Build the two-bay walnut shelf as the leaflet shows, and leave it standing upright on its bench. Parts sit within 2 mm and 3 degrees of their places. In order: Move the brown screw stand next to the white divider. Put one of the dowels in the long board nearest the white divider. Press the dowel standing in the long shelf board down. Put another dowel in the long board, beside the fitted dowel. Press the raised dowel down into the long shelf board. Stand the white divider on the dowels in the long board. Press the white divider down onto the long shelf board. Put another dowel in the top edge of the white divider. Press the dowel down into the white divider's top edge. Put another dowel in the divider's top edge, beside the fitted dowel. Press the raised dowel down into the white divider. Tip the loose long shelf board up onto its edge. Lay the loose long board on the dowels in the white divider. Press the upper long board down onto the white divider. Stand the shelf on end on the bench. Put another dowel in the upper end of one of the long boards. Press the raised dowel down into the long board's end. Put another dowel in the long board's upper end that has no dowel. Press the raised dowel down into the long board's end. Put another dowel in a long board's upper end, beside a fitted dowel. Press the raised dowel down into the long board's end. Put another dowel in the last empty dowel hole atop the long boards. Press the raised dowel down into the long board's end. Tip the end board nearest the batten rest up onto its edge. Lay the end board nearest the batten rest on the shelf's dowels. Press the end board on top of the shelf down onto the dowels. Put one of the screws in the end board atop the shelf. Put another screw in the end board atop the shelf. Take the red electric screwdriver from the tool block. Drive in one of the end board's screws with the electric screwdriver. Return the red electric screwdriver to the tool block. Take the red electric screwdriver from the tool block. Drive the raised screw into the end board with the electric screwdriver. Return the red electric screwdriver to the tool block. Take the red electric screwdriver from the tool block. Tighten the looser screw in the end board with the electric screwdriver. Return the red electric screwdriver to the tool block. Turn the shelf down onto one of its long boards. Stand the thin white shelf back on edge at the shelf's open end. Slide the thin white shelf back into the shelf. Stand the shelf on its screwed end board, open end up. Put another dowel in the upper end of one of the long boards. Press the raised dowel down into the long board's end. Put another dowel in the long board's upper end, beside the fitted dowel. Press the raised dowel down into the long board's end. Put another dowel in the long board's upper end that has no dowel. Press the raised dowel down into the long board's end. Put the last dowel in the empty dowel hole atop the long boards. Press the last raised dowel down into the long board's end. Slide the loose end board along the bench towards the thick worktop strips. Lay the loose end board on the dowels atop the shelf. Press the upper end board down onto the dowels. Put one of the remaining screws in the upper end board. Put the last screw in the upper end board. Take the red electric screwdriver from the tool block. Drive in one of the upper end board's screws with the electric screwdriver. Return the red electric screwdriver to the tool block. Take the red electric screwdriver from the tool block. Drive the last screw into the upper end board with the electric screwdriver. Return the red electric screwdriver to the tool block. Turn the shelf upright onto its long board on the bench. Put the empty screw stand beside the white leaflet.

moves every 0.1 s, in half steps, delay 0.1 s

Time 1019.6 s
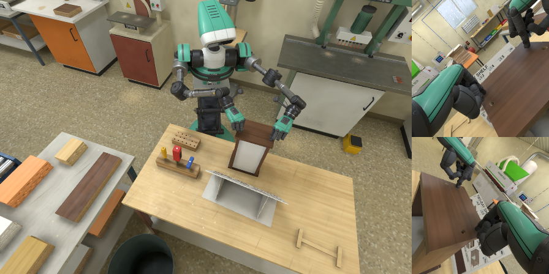C552 R554713423518594470548465420000t521544581i517549625m506544574r490540566l478539560e471714498 L596713411480594473559534573000t521456580i517453624m506456574r490460566l478461560e612700517

Ri500498499
hold
Ri501497499
R509556481 L498554482i499495501
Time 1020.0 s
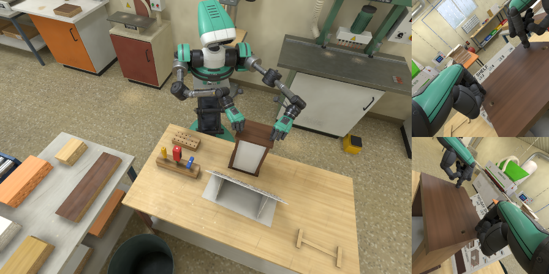C552 R554713423518594470548465420000t521544581i517549625m506544574r490540566l478539560e471714498 L596713411480594473559534573000t521456580i517453624m506456574r490460566l478461560e612700517

R509554479i501494498 L499554480
Ri501496499
hold
R508554485 L500556482
Ri500499500e496508501 L500556484
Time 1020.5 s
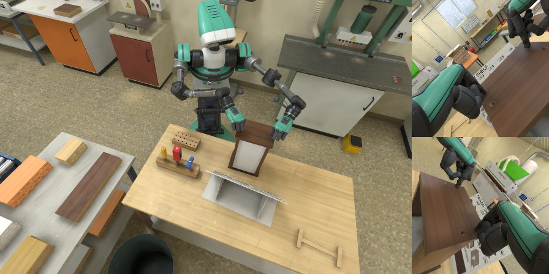C552 R554713423518594471548466420000t521544580i517547624m506544574r490540566l478539560e471714498 L596713410480594473559534573000t521456580i517454624m506456574r490460566l478461560e612700516

R506554487 L500556486
R506554485 L498556484i499493501
R507554481 L498556482i499493502
Ri501496499 Li499492502
